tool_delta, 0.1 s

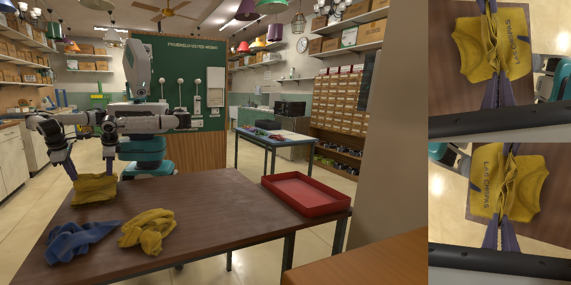R -627 378 888, -1 93 37, 34 35 -87, 7. L -494 378 939, -24 93 27, -33 -34 88, 4. Base. Camera 1306, 0 24 97, 100 0 0

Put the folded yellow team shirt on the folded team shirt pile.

R500525514505499500497 L497475515494500498496 B500500500
